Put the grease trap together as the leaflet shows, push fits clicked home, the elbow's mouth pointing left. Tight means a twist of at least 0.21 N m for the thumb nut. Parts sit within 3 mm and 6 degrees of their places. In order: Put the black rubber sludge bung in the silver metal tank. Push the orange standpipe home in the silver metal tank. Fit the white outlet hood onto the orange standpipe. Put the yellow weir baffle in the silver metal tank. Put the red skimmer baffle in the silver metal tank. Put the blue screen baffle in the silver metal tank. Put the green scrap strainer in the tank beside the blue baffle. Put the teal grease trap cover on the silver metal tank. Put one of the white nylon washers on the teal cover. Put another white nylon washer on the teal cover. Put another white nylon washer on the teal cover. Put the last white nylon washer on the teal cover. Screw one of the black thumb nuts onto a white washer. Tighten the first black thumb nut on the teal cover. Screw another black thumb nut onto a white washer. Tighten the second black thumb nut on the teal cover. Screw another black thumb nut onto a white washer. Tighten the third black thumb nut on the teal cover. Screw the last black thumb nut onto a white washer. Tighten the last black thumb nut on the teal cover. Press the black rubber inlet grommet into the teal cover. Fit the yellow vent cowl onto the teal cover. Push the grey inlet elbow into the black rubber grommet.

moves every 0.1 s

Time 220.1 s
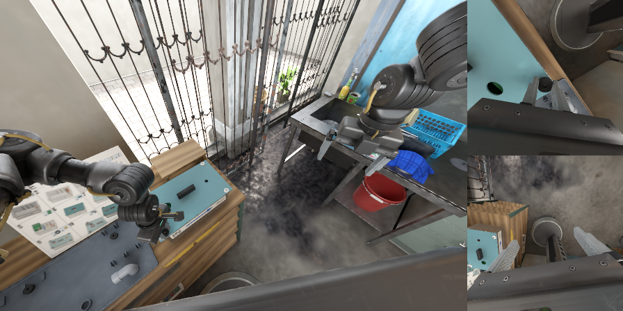C548 R574588320500600500589500455110e629506295 L438657294500600500482500402025e383564304

L500500500500505500500
hold
hold
hold
L500500500500501500511
hold
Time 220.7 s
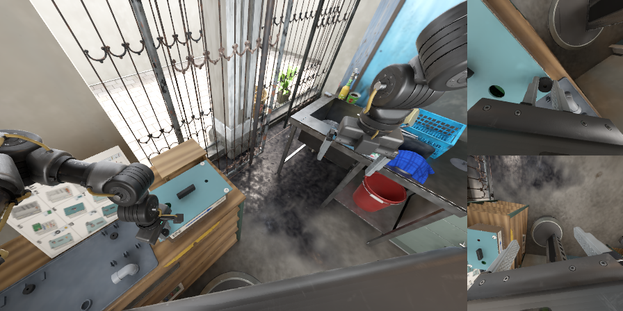C548 R574588320500600500589500455110e629506295 L438657294500600500478500402025e383564303

hold
hold
hold
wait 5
L500490500
L498481499500499500505
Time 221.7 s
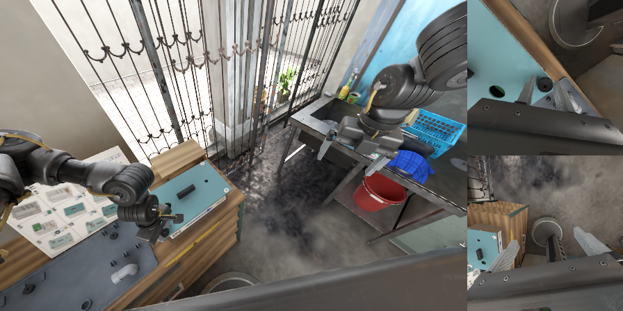C548 R574588320500600500589500455110e629506295 L438656294500600500477500403036e383563303

L488473494500497500500e489469496
L475473487500494500500e479463487
Re500502500 L462487480500491500500e464476474
L453504474500489500500e453499461
L448516472500488500500e446518447
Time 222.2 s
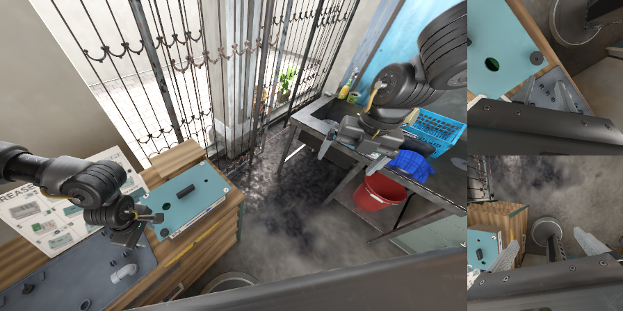C548 R574588320500600500589500455110e629506295 L425648288500600500488500401041e370552295

L448519472500488500500
L449520472500487500500
L450519471500487500500
L451519469500488500500
L452519468500488500500
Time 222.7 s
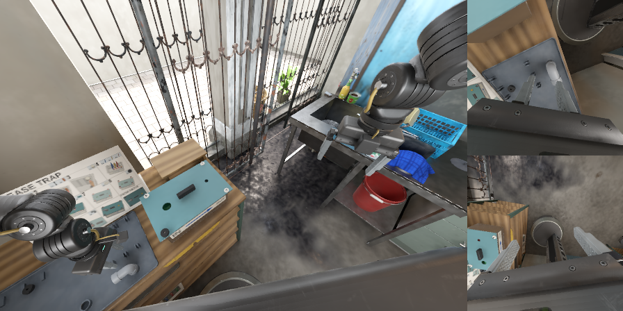C548 R574588320500600500589500455110e629506295 L401657274500600500509500400041e348561261

L453519467500488500500
L454519466500487500500
L454519465500487501500
L455520464500487501500
L457520463500488500500
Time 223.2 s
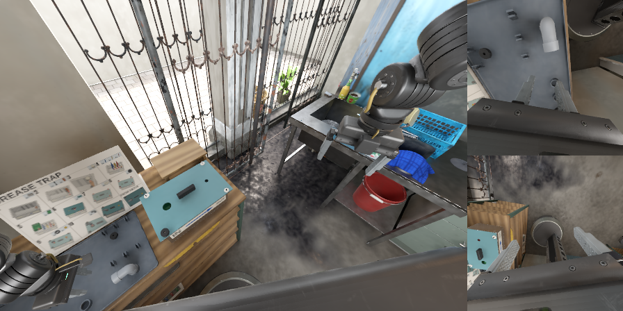C548 R574588320500600500589500455110e630506295 L379667257500600500529500404041e341560225

L458519462500487500500
L458519461500487500500
L459519460500487500500
L461519460501488500500e503489476
L465518463501488500500e501489486
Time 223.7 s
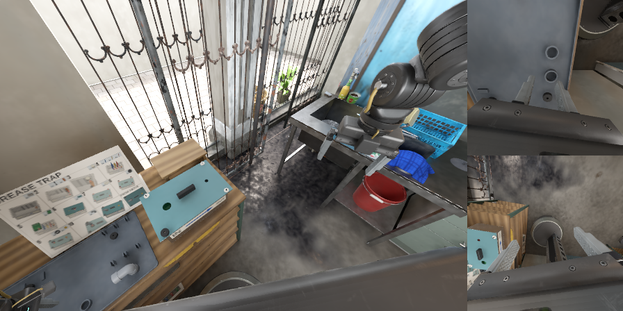C548 R574588320500600500589500455110e630506295 L360676239501600500549500413041e342556206

L469516466500490501500e501492493
L475513473500492500500e501497496
L481509481500494500500e499498498
L487506486500495500500e500499500
L494503493
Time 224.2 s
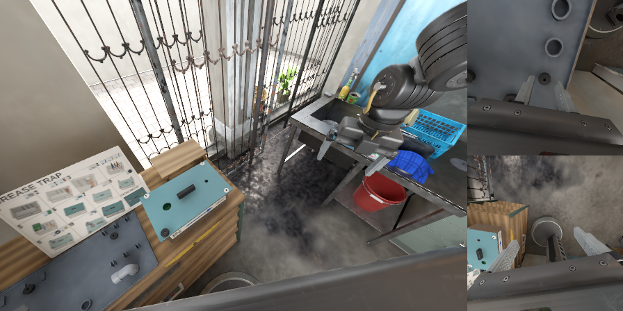C548 R574588320500600500589500455110e630506295 L348683226500600500560500420041e342554204

hold
hold
hold
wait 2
L500508501
L500516501
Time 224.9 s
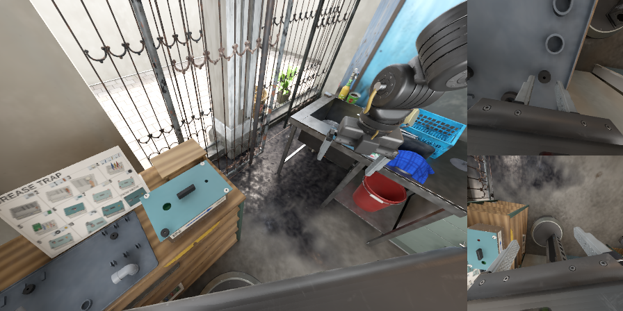C548 R574588320500600500589500455110e629506295 L347684225500600500561500420041e342555205

L500520502
L499517501
L499510501
hold
hold
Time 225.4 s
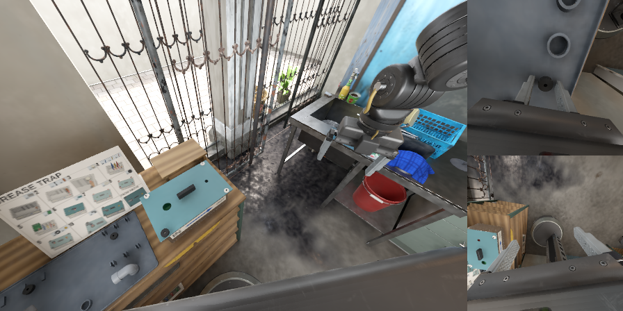C548 R574588320500600500589500455110e630506295 L347690226500600500560500420041e342560211

L501500500500500500460
hold
hold
hold
hold
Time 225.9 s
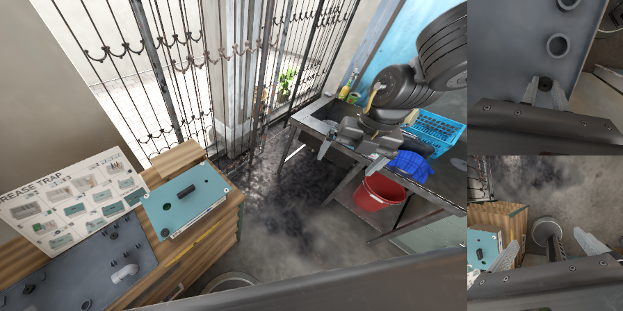C548 R574588320500600500589500455110e629506295 L347690226500600500560500420025e341560211

hold
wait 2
L500491500
L501481502500498500500
L505469509500492500500
L511465518500485500500
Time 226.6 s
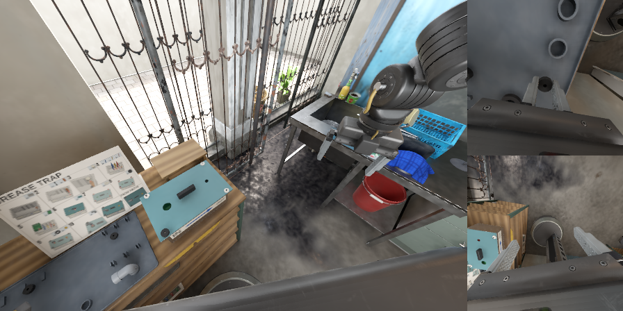C548 R574588320500600500589500455110e630506295 L348682228500600500565500424025e342555206

L516471528500477500500
L519480534500472500500
L520488537500469500500
L520490537500469500500
L520490536500469500500
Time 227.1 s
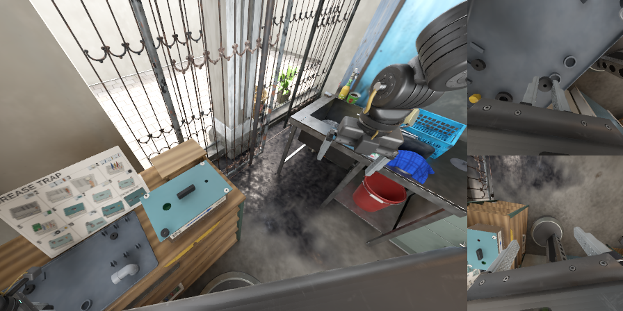C548 R574588320500600500589500455110e630506295 L357674244500600500593500463025e342555207

L521489536500470500500
L521488536500469500500
L521489536500469500500
L520489537500469500500
L520489537500469500500
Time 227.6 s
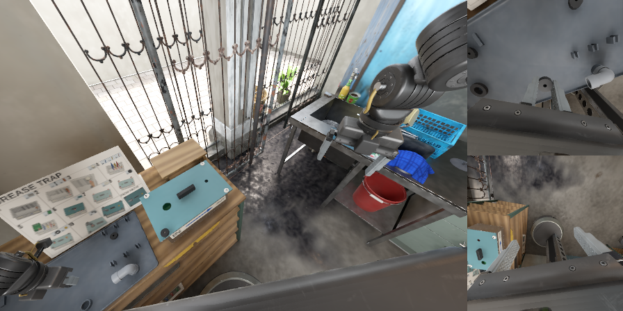C548 R574588320500600500589500455110e629506295 L367668261500600500599500513025e340560219

L520489536500469500500
L521489536500469500500
L521489536500469500500
L521489536500469499500
L520489536499469499500
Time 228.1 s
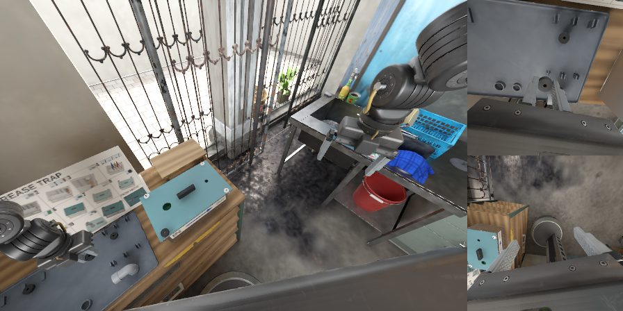C548 R574588320500600500589500455110e629506295 L377663279500600501580499560025e341565236

L520489536500469500500
L521489536500469500500
L521489536500469500500
L521489536499469500500e513499542
L521489537500469500500e515494543
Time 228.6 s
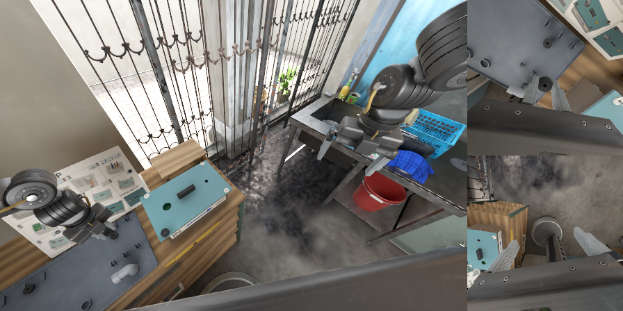C548 R574588320500600500589500455110e629506295 L386658296500600500540500592025e346567255

L521489536500469500500e516486543
L521489536500469500500e518484542
L520489536500469500500e519483540
L520489536500469500500e521487538
L520489536500469500500e522486536
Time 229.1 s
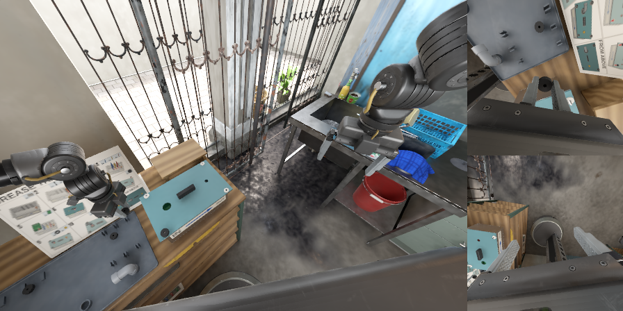C548 R574588320500600500589500455110e629506295 L396652314500600500489500599025e355560275

L521488536500469500500e523488534
L520488535500470500500e522491529
L518490532500472500500e522492527
L516494528500476500500e521490523
L512499522501481500500e517493519
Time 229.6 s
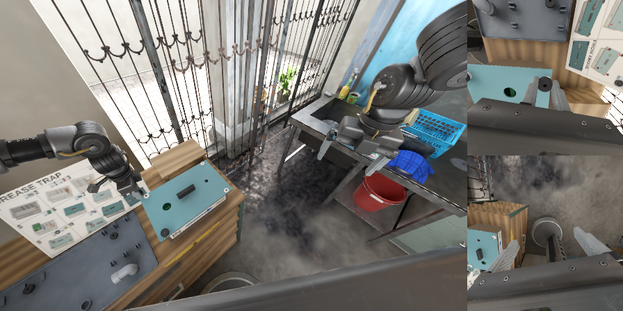C548 R574588320500600500589500455110e629507295 L404649330500600500446500584025e365556289

L508505513501489500500
L503511505500495500500
L500508501
hold
L500500500
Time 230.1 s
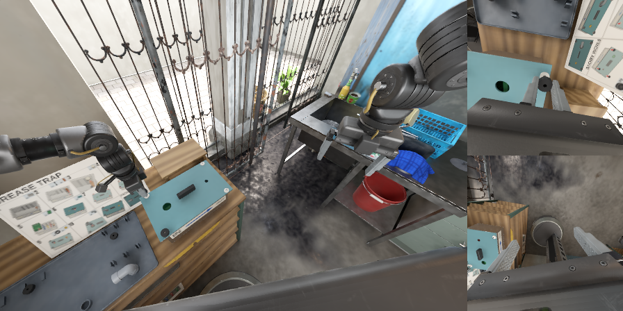C548 R574588320500600500589500455110e630506295 L406651332500600500440500580025e369556292

hold
hold
L500501500
L499503499
L499505499
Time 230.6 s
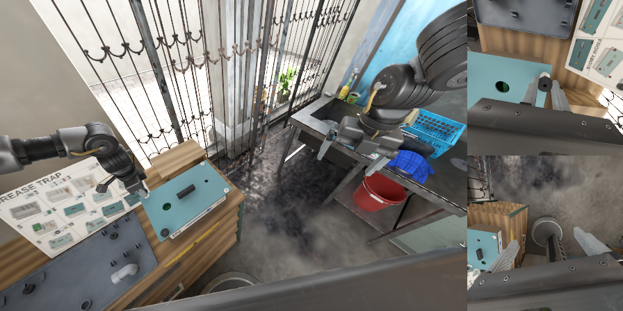C548 R574588320500600500589500455110e629506295 L406652332500600500440500580025e368556292

L499506499
L500506500
L500506500
L501505500
L500507500
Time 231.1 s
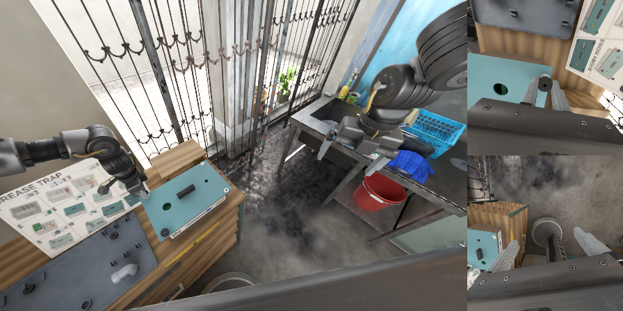C548 R574588320500600500589500455110e629506295 L406654332500600500440500580025e368558293

L500507500
hold
L500500500501499500500
hold
hold
L500501500
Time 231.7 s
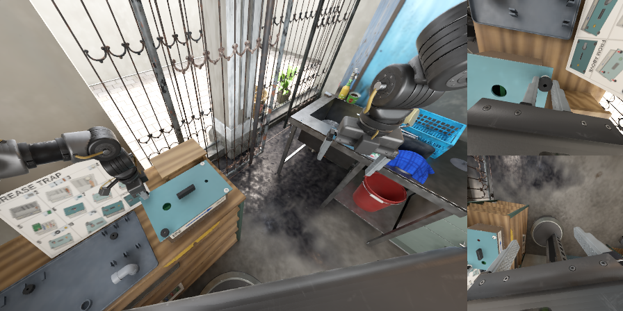C548 R574588320500600500589500455110e629506295 L406656332500600500440500580025e369559293

hold
hold
L500502501501522500500
L500502501501545500500e502494503
L500502501501560500500
L500502501501561500500
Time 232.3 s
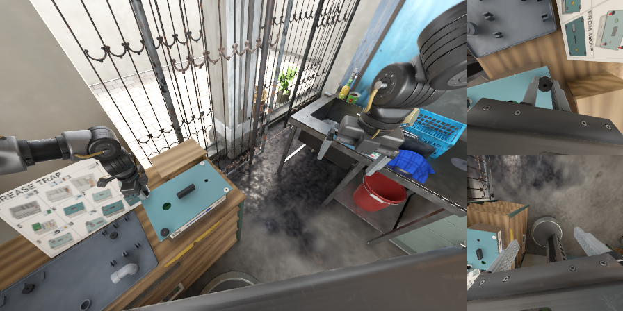C548 R574587320500600500589500455110e629506295 L406655332500600500491500600025e369556294

L500502501501560500500e502491502
L500502501500560500500
L500502501500561500500
L500502501500562500500
L500502501500561500500e504490504
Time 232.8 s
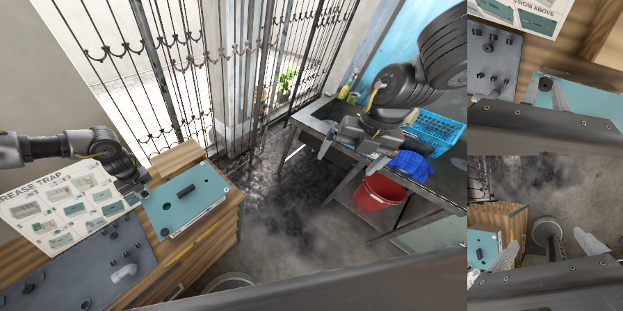C548 R574587320500600500589500455110e629506295 L406655332499600500579500562025e371553295

Re500499501 L501502501500560500500e502496502
L501502501500561500500
L501502501500560499500
L501502501500560500500e499502500
L501502501500561500500
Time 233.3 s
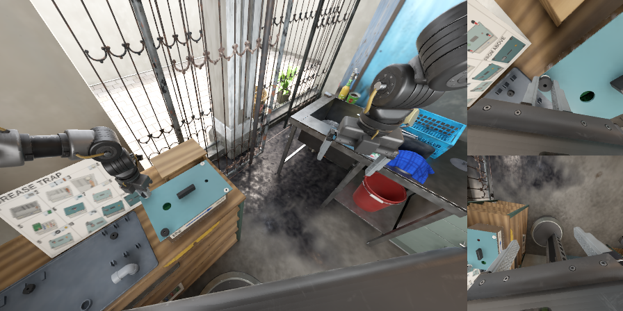C548 R574588320500600500589500455110e629506295 L406655332499600500595501467025e372550296

L501502500500561500500e498503499
L501502500500560500500
L501502500500560500500
L501502500500560500500e500503500
L501502500500561500500
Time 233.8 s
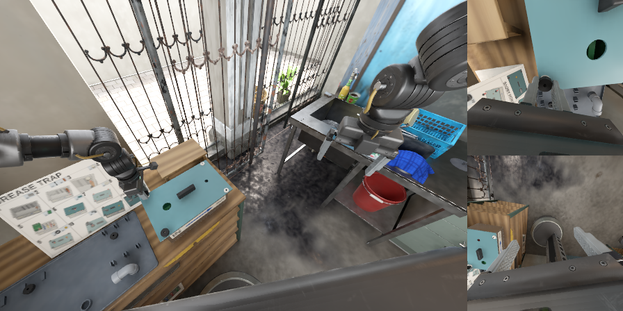C548 R574588320500600500589500455110e629506295 L406656332500600500524500403025e372551296

L501502500500560500500
L500502500500561500500
L500502500500557500500
L500502500500538500500
L500502500500517500500
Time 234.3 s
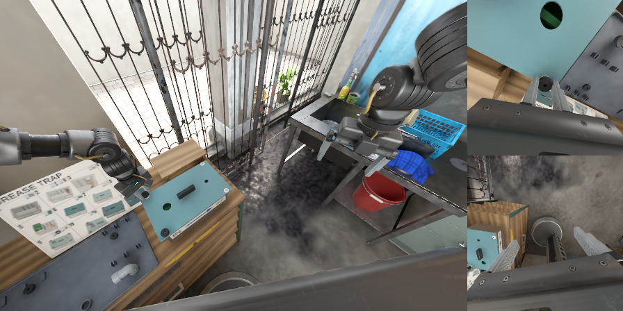C548 R574588320500600500589500455110e629506296 L406656332500600500445501417025e372549296

hold
hold
hold
L500500500
hold
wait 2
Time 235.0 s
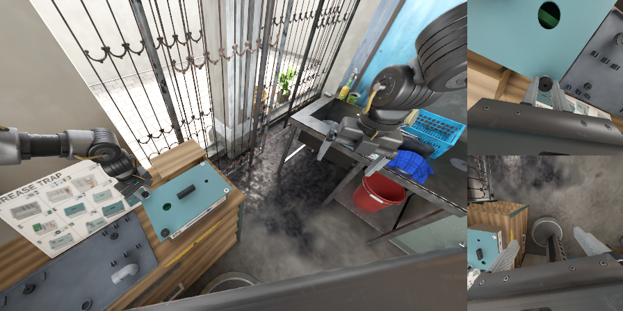C548 R574588320500600500589500455110e629506295 L406656332501600500444501417025e373548296

hold
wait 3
L500501500500497500511
L500502500500491501500
L501502501500474501500
L501501501500456500500
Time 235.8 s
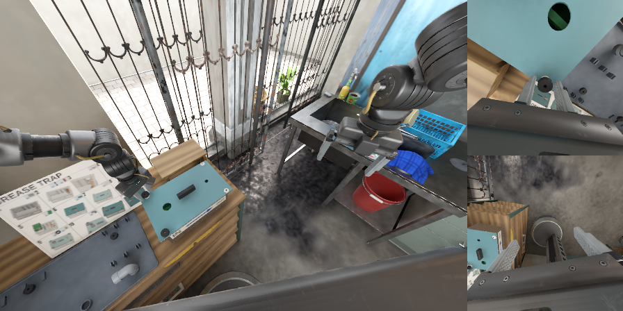C548 R574588320500600500589500455110e629506295 L406657332500600500463500407036e373550296

L500500501500444499500
L499500500500440500500
L499500500500441500500
L500500500500440500500e497508497
L500500500500441500500
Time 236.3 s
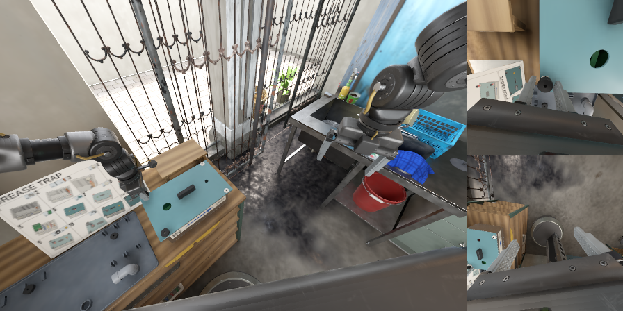C548 R574588320500600500589500455110e630506295 L406656332500600500556500417036e371554295

L500500500500441500500
L500500500500441500500
L499501499500441499500
L499500500500441499500e498507498
L499500500500440500500
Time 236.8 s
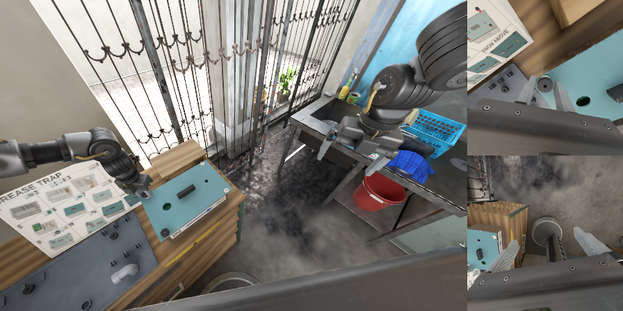C548 R574588320500600500589500455110e630506295 L406656332500600500600500501036e369559293

L500499501500440500500
L500500500500440500500
L500500499500441500500
L500500499500441500500
L500500499500441500500e500506499
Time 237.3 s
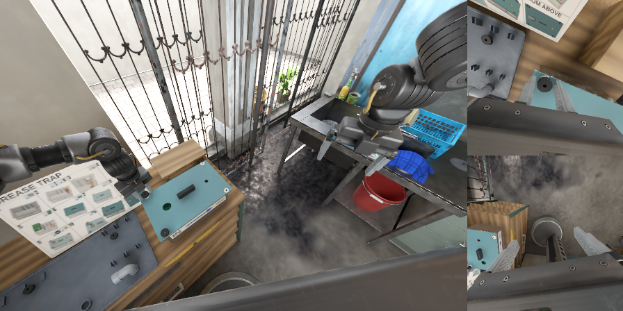C548 R574588320500600500589500455110e629506295 L406656332500600501554500584036e368563291

L500500500500440500500e501498501
L500500500500442500500
L501500500500441499500e500501500
L501500499500441499500e499500499
L500500500500441499500e501496502
